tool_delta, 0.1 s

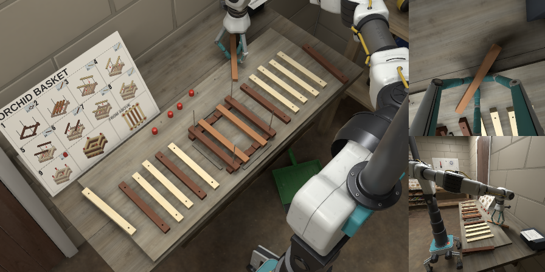R 88 1232 1074, 0 100 0, 100 0 -1, 26, tips 0 -16 198, 18 11 200, -18 11 200. Base. Camera 1264, -1 85 52, 100 1 0

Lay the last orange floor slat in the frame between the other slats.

R500500488500500500485t500515495i495488497m505487497
